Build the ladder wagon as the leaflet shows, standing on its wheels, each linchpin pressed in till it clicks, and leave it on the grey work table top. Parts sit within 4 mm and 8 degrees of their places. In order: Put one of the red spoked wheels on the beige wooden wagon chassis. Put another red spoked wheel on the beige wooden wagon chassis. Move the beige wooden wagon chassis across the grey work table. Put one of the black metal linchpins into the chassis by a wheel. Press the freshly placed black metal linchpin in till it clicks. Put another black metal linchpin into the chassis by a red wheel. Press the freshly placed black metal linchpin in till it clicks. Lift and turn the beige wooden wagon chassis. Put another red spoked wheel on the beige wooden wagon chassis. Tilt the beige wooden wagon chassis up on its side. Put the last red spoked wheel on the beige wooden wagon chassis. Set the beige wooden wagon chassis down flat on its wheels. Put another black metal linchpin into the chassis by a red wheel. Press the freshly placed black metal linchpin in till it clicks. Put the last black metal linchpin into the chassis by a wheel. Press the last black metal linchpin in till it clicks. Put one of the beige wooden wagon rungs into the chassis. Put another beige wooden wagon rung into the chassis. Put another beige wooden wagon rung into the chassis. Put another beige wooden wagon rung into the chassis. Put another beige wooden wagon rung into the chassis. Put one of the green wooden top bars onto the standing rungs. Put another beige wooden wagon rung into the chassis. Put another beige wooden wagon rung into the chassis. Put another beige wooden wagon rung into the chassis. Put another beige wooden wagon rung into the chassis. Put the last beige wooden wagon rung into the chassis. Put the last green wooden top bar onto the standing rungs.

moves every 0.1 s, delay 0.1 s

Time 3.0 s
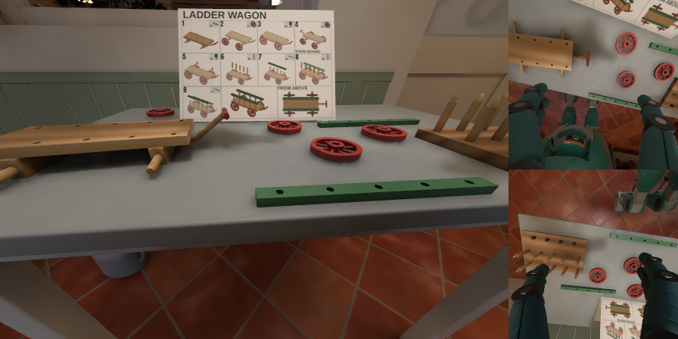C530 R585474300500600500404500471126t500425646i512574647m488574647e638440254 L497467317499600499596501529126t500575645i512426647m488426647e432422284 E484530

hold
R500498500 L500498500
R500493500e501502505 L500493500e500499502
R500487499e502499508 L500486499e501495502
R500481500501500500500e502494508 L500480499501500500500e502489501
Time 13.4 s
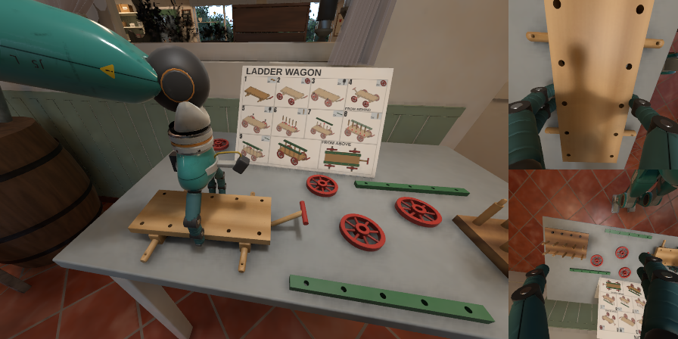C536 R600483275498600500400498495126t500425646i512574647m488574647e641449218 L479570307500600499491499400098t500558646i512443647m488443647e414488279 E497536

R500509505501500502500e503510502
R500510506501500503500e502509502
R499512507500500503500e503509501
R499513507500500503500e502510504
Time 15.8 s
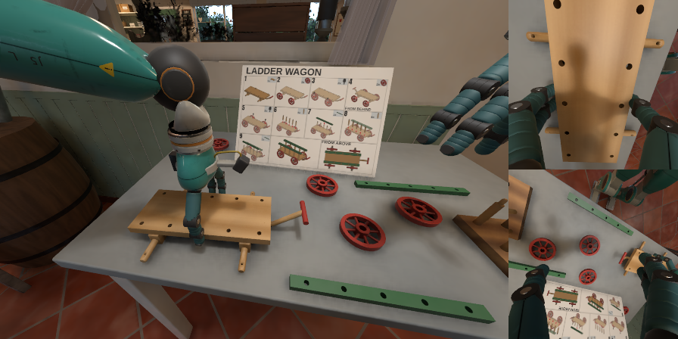C536 R565527298475597496411475461126t500425646i512574647m488574647e635471249 L479570307500600499491499400098t500558646i512443647m488443647e414487280 E497536

R481515502501491498500e490494519
R484513502502491498500e489491518
R486512501502491497500e489490517
R488512500502492497500e488490516
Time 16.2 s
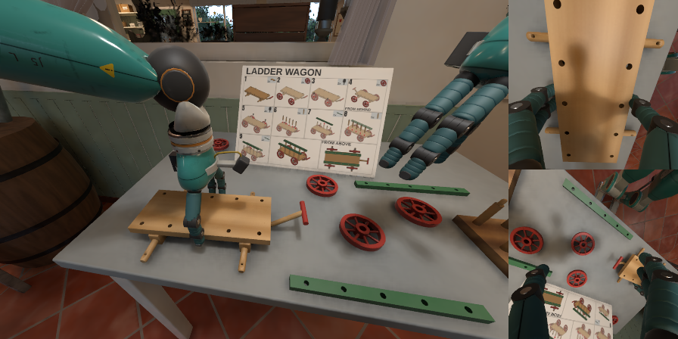C536 R556534299479598495417480448126t500425646i512574647m488574647e629467260 L479570307500600499491499400098t500558646i512443647m488443647e414487280 E497536

R490510501502492496500e488488515
R493509500502493496500e488488514
R495509500502493496500e489488512
R497508500501493496500e489488511
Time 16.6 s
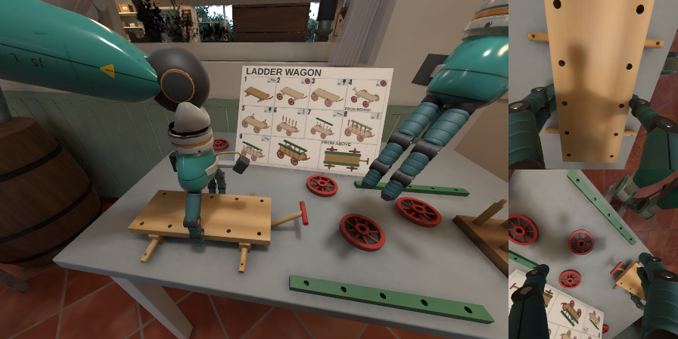C536 R553538300485599496422486439126t500425646i512574647m488574647e625463265 L479570307500600499491499400098t500558646i512443647m488443647e414487280 E497536

R499506501502494496500e490487509
R500507501502495496500e491489508
R501505501501496496500e491489508
R503504501501496496500e492489506
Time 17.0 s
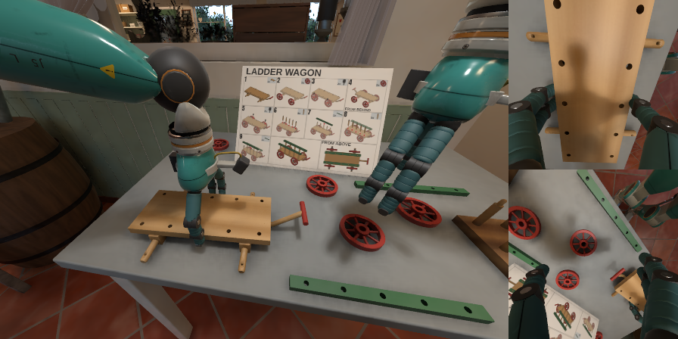C536 R552542300492600497428492431126t500425646i512574647m488574647e621458269 L479570307500600499491499400098t500558646i512443647m488443647e414487280 E497536

R503504501502496497500e493491505
R502502501502497497500e494491504
R502502501501497497500
R502501502e496494502
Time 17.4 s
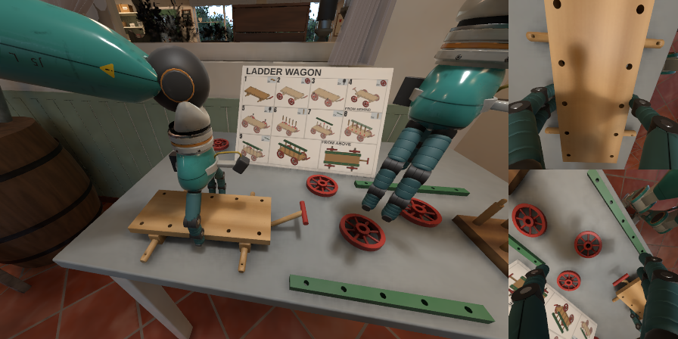C536 R554543300497600499431497427126t500425646i512574647m488574647e618453272 L479570307500600499491499400098t500558646i512443647m488443647e414487280 E497536

R503502501500499499500e496494502
R502500500500499499500
R501500500500499499500
hold
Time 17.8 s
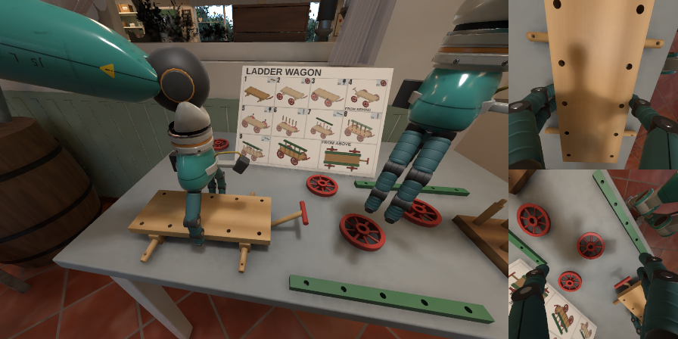C536 R555543301499600500433499426126t500425646i512574647m488574647e616451272 L479570307500600499491499400098t500558646i512443647m488443647e414487280 E497536

R500500500
hold
hold
R500508500t500506500i500494500m500494500 L500490500500499499500
R500517500t500512500i500488500m500488500 L500481500500496498500
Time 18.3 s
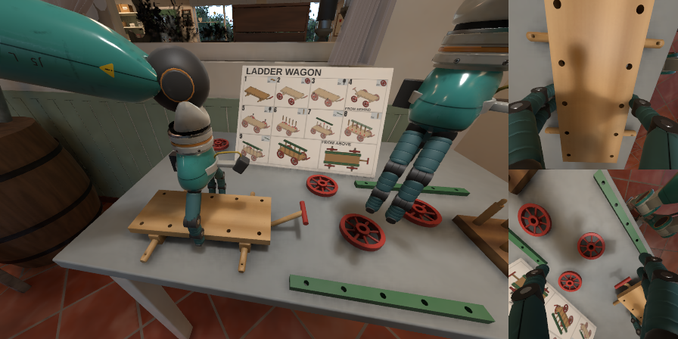C536 R555544301500600500433500425126t500425646i512573647m488573647e616451272 L479570307500600499491499400098t500558646i512443647m488443647e414487280 E497536

R500521500t500511500i500489500m500489500 L499480501500487495500
R500521500t500509499i500490499m500490499 L499485500499477491500
R500522500t500507500i500496500m500496500 L498487500499472488500
R500522499t500506500i500496500m500496500 L498487500500471488500
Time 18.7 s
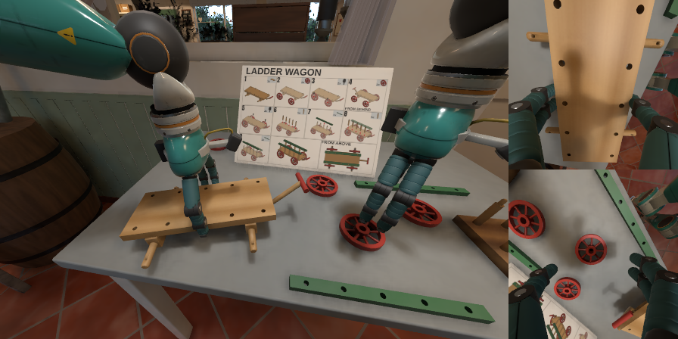C536 R555553301500600500434500425103t500439646i512559647m488559647e615456274 L478562307510599500516498401098t500558646i512443647m488443647e408485278 E497536

R500522499t500498500e495510506 L500489500498471488500
R500521500t500506502i500489501m500489501 L502489500496472487500
R501520500t500502500i500498500m500498500 L502489500494472487500
R500517500t500507500i500495500m500495500 L503489500493472486500
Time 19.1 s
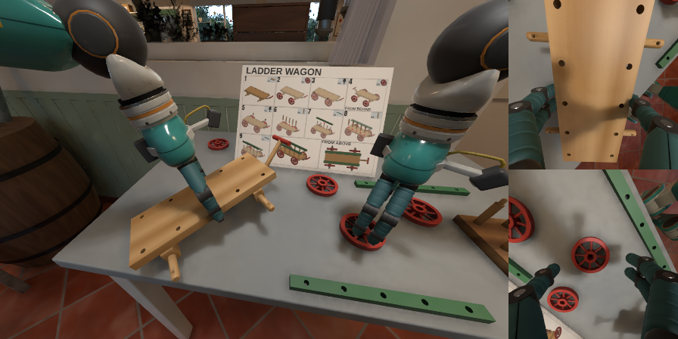C536 R555562301500600500434500425092t500443647i512553647m488553647e613461277 L479557307528596504556487418098t500558646i512443647m488443647e399486272 E497536

R500510500t500515499i500489500m500489500 L503490500493473486500
Rt500498499i500503499m500503499 L503490500493473486500
Rt500494499 L503489500491473486500
L503490500489475485500
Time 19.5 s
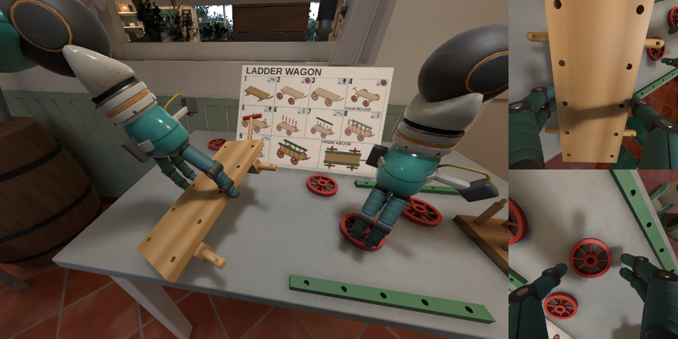C536 R555566301500600500434500425083t500450646i512550647m488550647e612464278 L481553308545589510580465450098t500558646i512443647m488443647e392489266 E497536

Ri500503500m500503500 L504490501488476485500
L504490501487476485500
L503491500486477484500
L502491500487479485500
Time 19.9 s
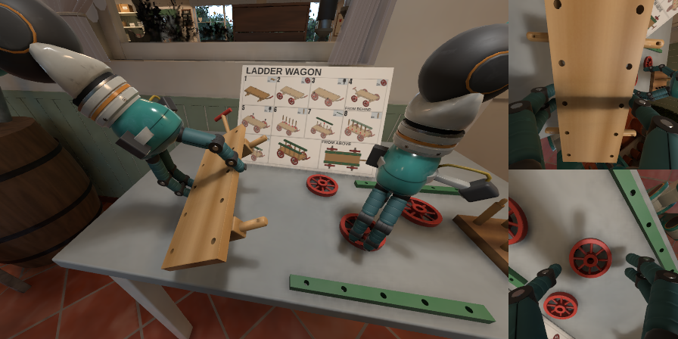C536 R555566301500600500433500425094t500444645i512555647m488555647e612464278 L483548308560579514580441491098t500558646i512443647m488443647e387493260 E497536

L502493500490483488500
L503494500492488491500
L502497499496493495500
L500498499499498499500
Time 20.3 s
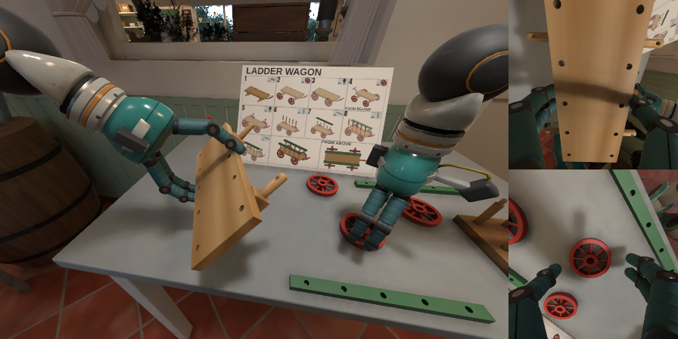C536 R555566301500600500433500425094t500444645i512555647m488555647e612464278 L484545308569571518568429518098t500558646i512443647m488443647e384496255 E497536

hold
hold
R500507501500500499500 L500500500
R500514503
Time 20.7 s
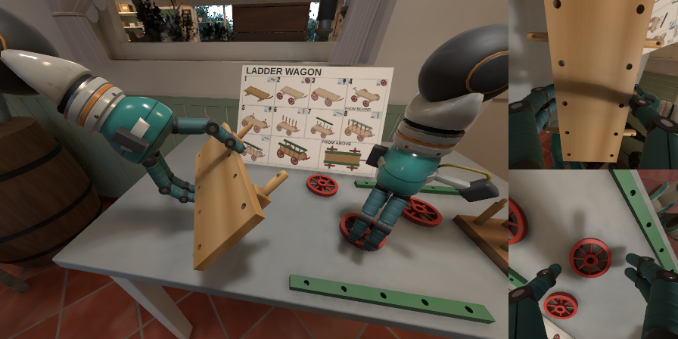C536 R555566301500600500433500425094t500444645i512555647m488555647e612464278 L484545308568571518568429518098t500558646i512443647m488443647e384496254 E497536

R500516503
R500515502501501500500
R500514500
R501512500500500500500t500507500i500496500m500496500
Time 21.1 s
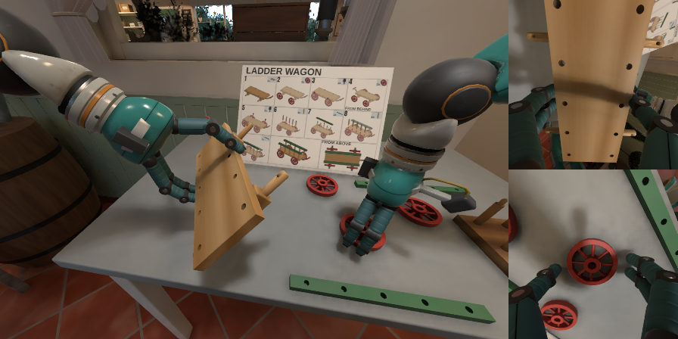C536 R555573302501600500433501426094t500444645i512555647m488555647e610468279 L484545308568571518568429518098t500558646i512443647m488443647e384496254 E497536

R500507500t500515500i500488500m500488500
R500503500t500513500
R500501500t500507500i500488500m500488500
Rt500492500i500499500m500499500
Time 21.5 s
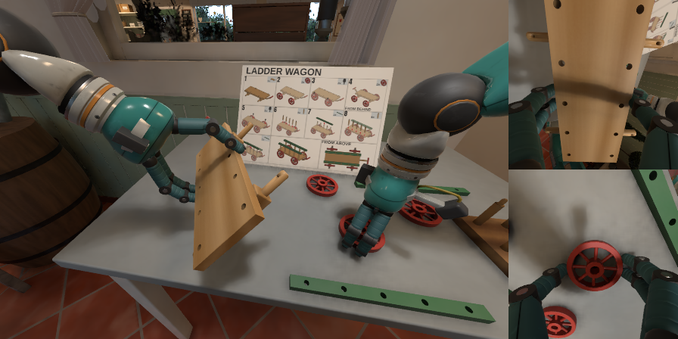C536 R555575302500600500433500426075t500455646i512547647m488547647e610471280 L484545308568571518568429518098t500558646i512443647m488443647e384496255 E497536

Rt500503500i500493500m500493500
Rt500517498i500486499m500486499
Rt500529496i500476497m500476497
Ri500476497m500476497
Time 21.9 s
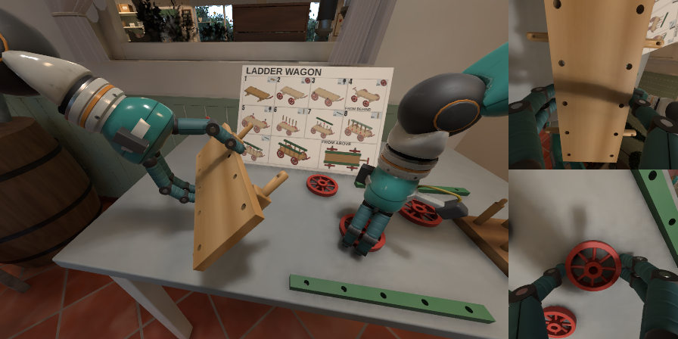C536 R555575302500600500433500426072t500455645i512544646m488544647e610471280 L484546308568571518568429518098t500558646i512443647m488443647e384496254 E497536

Rt500528495i500474496m500474496
hold
R501499500
R501491500500501501500i500475496
R499480500500502502500e505485495
R495471501498504506500e509480492
R490466502496507510500
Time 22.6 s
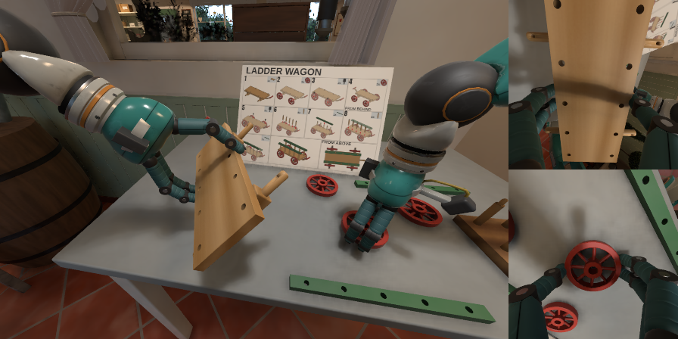C536 R555571302499600500432499427071t500454645i512543646m488543647e611468278 L484546308568571518568429518098t500558646i512443647m488443647e384496254 E497536

R484467502494509512500
R478466503493510512500t500528495i500476496m500476496
R475468503493509512500
R475469504493509512500
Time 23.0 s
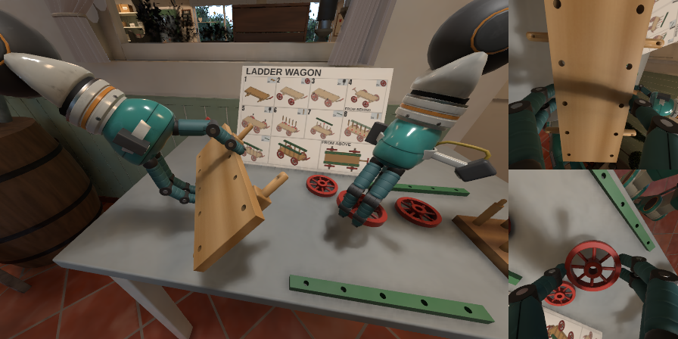C536 R547557303482598493425481437071t500454645i512543646m488543647e615462275 L484546308568571518568429518098t500558646i512443647m488443647e384496254 E497536

R475468504493509513500
R475468503493509513500
R475469503493510512500
R475469503492510512500
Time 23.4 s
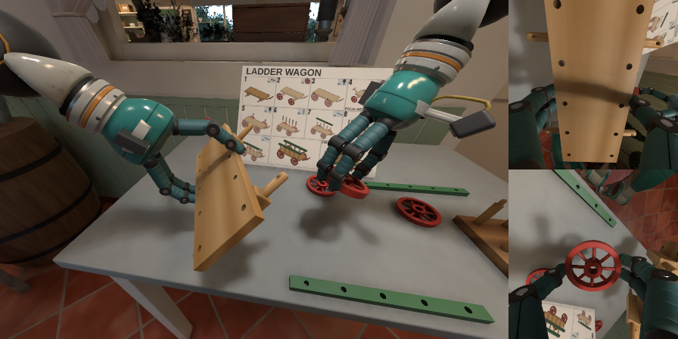C536 R536542304462592486422461451071t500454645i512543646m488543647e616460274 L484546308568571518568429518098t500558646i512443647m488443647e384496254 E497536

R475469503493509513500
R475471502493509513500
R475480501493508512500
R476491499493508511500
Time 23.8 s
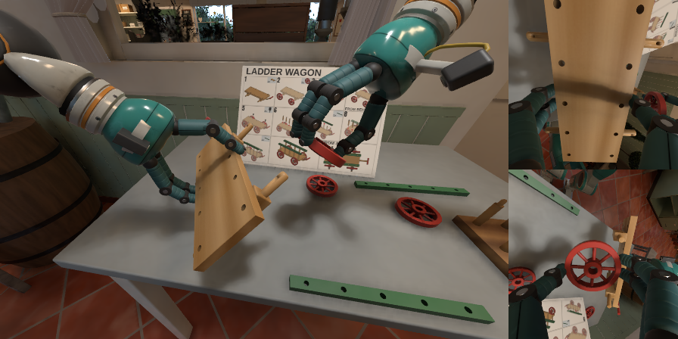C536 R524529305444581483425442468071t500454645i512543646m488543646e616460274 L484546308568571518568429518098t500558646i512443647m488443647e384496254 E497536

R481502498493506509500
R487508497495504506500
R493507498498502503500
hold
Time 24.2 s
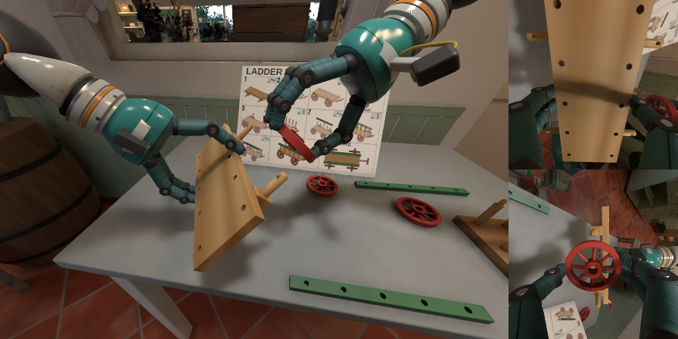C536 R515528304433572481431430481071t500454645i512543646m488543646e615464275 L484546308568571518568429518098t500558646i512443647m488443647e384496254 E497536

hold
hold
R500501491
R500503481e506495495
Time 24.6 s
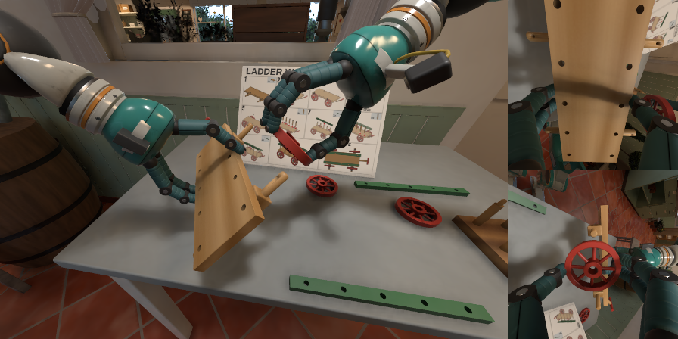C536 R514528303432571482432430481071t500454645i512543646m488543646e615465275 L484546308568571518568429518098t500558646i512443647m488443647e384496254 E497536

R501503477500499501500e507494494
R501503477e506496494
R499503483e503498496
R497504490e500501500
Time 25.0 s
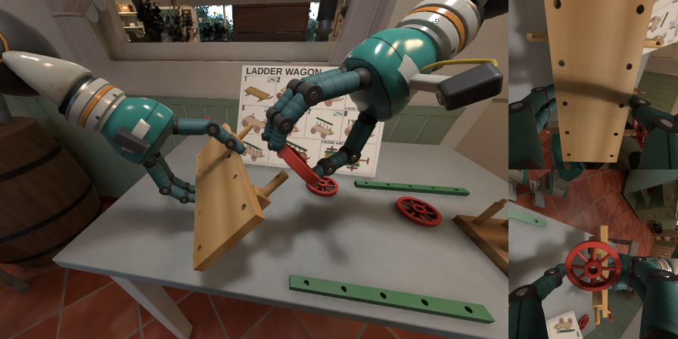C536 R515530294432570481432429481071t500454645i512543646m488543646e618463273 L484546308568571518568429518098t500558646i512443647m488443647e384496254 E497536

R496506495
R495506497
R494505498
R493507498
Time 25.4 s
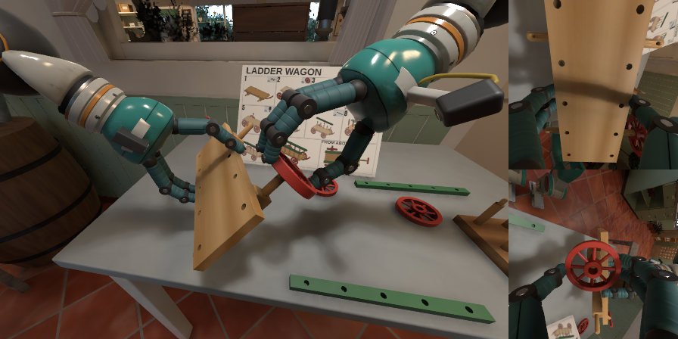C536 R513532292432570481432429481071t500454645i512543646m488543646e617463273 L484545308568571518568429518098t500558646i512443647m488443647e384496254 E497536

R492509498
R491509498
R490510497
R491509497
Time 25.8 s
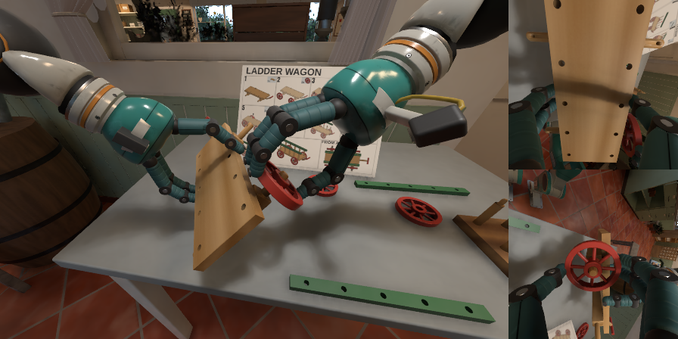C536 R509536291432570481432429481071t500454645i512543646m488543646e614465276 L484546308568571518568429518098t500558646i512443647m488443647e384496254 E497536

R495505498
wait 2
Rt500521497i500482498m500482498
Rt500507500i500494500m500494500
Rt500499500i500501500m500501500
Rt500498500i500502500m500502500
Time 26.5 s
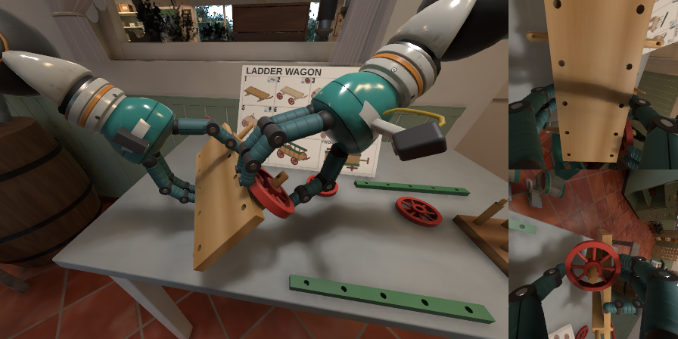C536 R507538290432570481432429481074t500453645i512544647m488544647e612467278 L484546308568571518568429518098t500558646i512443647m488443647e384496254 E497536

Rt500498500i500503500m500503500
Rt500497500i500504500m500504500
Rt500491500i500510500m500510500
Rt500492500
Rt500496500m500506500
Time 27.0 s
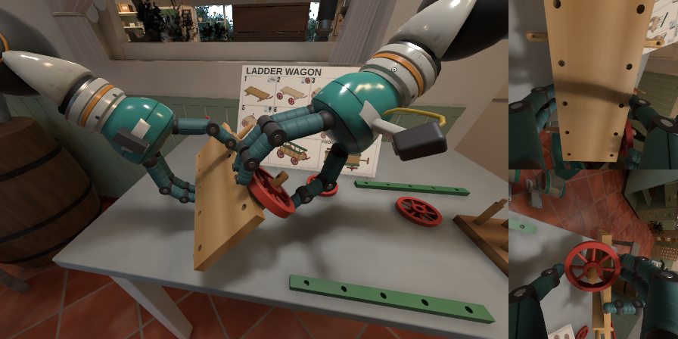C536 R507538290432570481432429481088t500446646i512551647m488551647e612467278 L484546308568571518568429518098t500558646i512443647m488443647e384496254 E497536

Ri500502500 Lt500473499i500527500m500527500
R501499501
R507492502
R515485505500500499500
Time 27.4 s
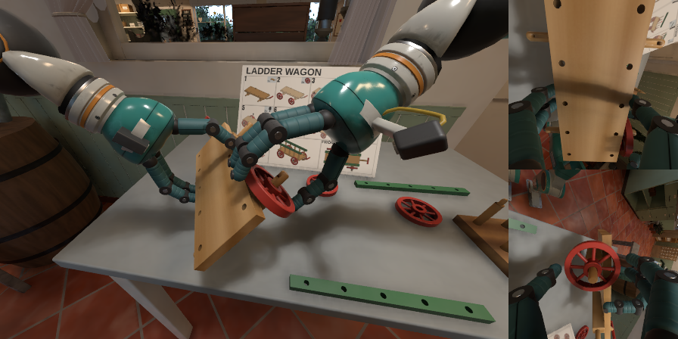C536 R508537290432570481432429481093t500444646i512555647m488555647e613466277 L484546308568571518568429518098t500559646i512444647m488444647e384496254 E497536

R523483512502499494500
R529487520503499489500
R530499529504499486500
R528513536504499485500
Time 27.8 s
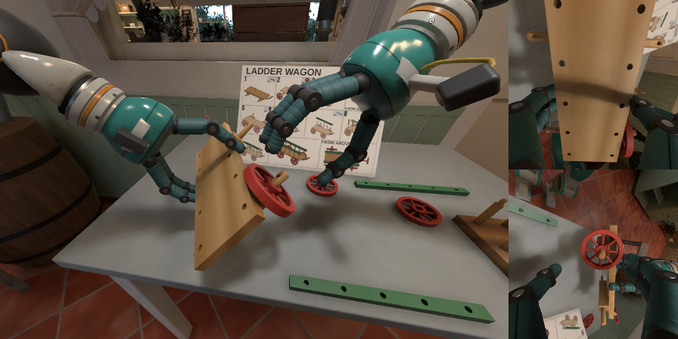C536 R519531297440578483425438478093t500444646i512555647m488555647e616460274 L484546308568571518568429518098t500559646i512444647m488444647e384496254 E497536

R527519539504500485500
R528520540505500485500
R528519540505499485500
R527520539504499484500
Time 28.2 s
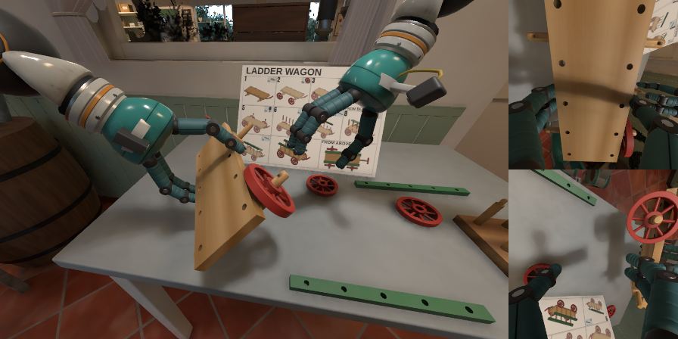C536 R531540315459591488413458473093t500444646i512555647m488555647e611459278 L484546308568571518568429518098t500559646i512444647m488444647e384496254 E497536

R526522538505499484500
R525526536505499484500
R519533528505499484500
R513540520505500484500
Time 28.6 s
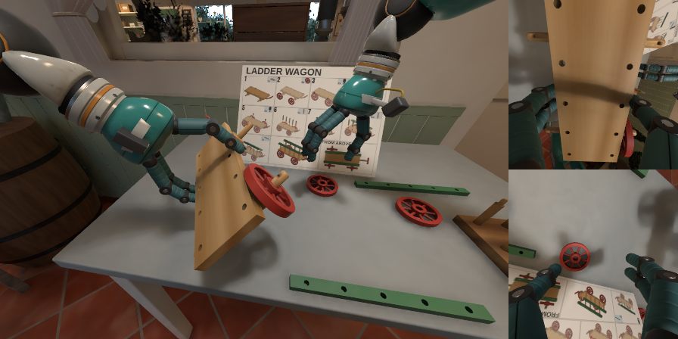C536 R543551332482598494407481470093t500444646i512555647m488555647e602461284 L484546308568571518568429518098t500559646i512444647m488444647e384496254 E497536

R508537511504500486500
R503528505504500490500
R500516501
R500506499501500498500
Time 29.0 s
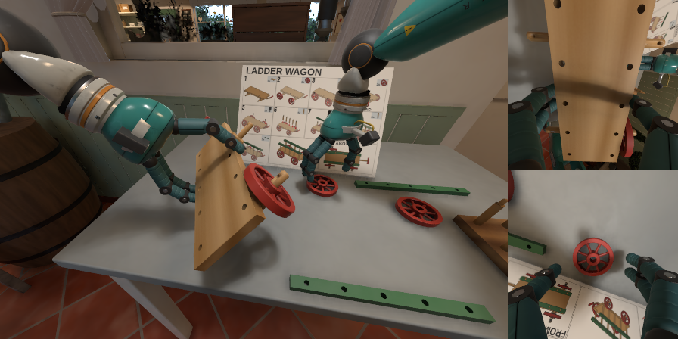C536 R546565336500600500405500469093t500444646i512555647m488555647e592467289 L484546308568571518568429518098t500559646i512444647m488444647e384496254 E497536

R500501499 L500499500
hold
hold
R499506501500499501500
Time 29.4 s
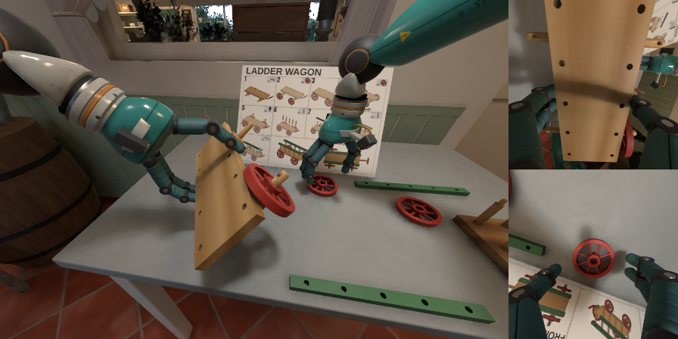C536 R546565336501600500405501469093t500444646i512555647m488555647e591468290 L484546308568571518568429518098t500559646i512444647m488444647e384496254 E497536

R498513503
R498517502
R499516502
R500514501
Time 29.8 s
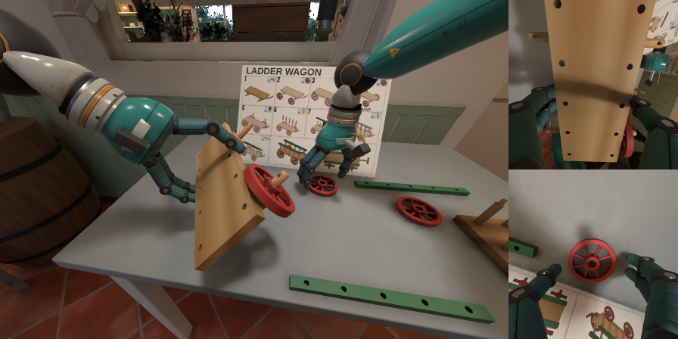C536 R545571337500600500405500468093t500444646i512555647m488555647e589472290 L484546308568571518568429518098t500559646i512444647m488444647e384496254 E497536

R500512500t500504500i500497500m500497500
R500508500t500513500i500488500m500489500
R500504499i500488500m500489500
Ri500488500m500489500
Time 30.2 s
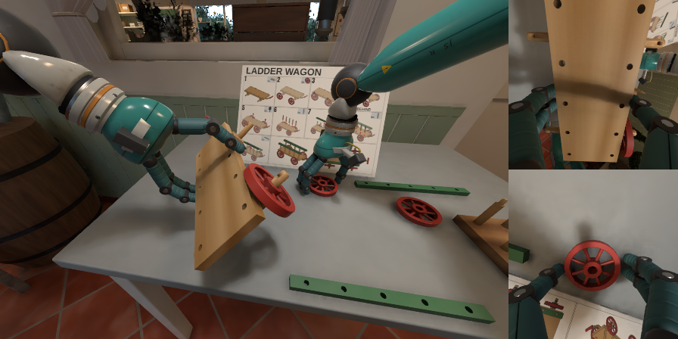C536 R545575337500600500405500468080t500452646i512549647m488549647e588475290 L484546308568571518568429518098t500559646i512444647m488444647e384496254 E497536

Rt500494500i500499500m500500499
Rt500502500i500494500m500494500
Rt500516499i500486499m500487499
Rt500529496i500475497m500476497
